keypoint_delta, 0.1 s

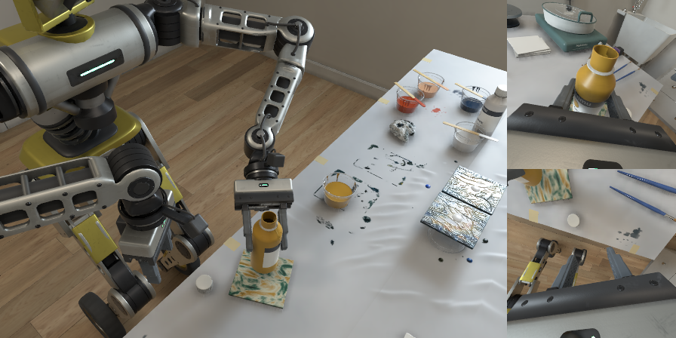R -159 575 373, 0 100 0, -15 0 -99, 55. L 24 604 427, 6 38 -92, -100 -4 -8, 53. Camera 1460, 0 69 72, 100 0 0

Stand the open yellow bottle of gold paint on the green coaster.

R500500500500500500500500500 L499516488502495501483490493
